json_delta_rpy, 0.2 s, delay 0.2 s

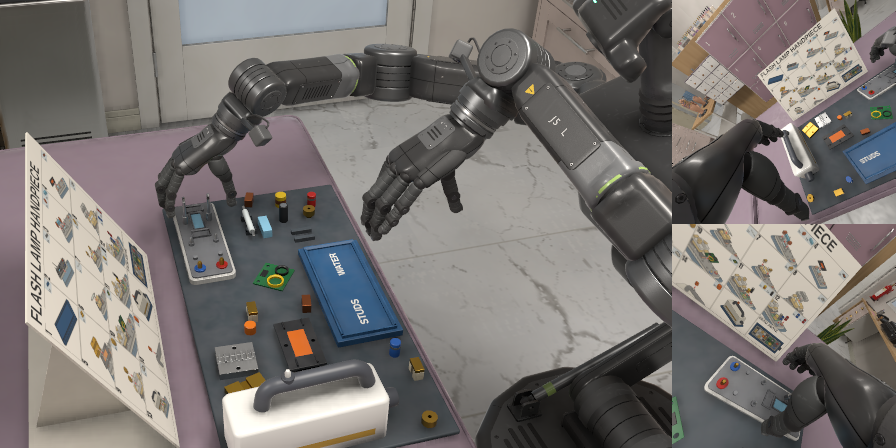R 717 -322 97, 0 0 -100, 100 -4 0, 87, tips 15 -4 124, 21 97 125, 4 98 126, -12 98 122, -28 98 106. L 517 60 304, 0 0 -100, -100 0 0, 96, tips 15 12 123, 21 -106 124, 4 -106 125, -13 -107 122, -28 -104 102. Camera 922 867 950, -28 -75 -60, -94 33 3

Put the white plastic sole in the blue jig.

{"right": {"position": {"x": 0.1, "y": -0.5, "z": -6.8}, "grip": 0.79, "thumb": {"thumb_x": -0.1, "thumb_y": 12.3, "thumb_z": 1.1}, "index": {"index_x": 0.1, "index_y": -6.3, "index_z": 1.0}, "middle": {"middle_x": 0.0, "middle_y": -3.2, "middle_z": 0.0}, "ring": {"ring_x": 0.0, "ring_y": -1.8, "ring_z": 0.0}, "little": {"little_x": 0.0, "little_y": -1.0, "little_z": 1.0}}}
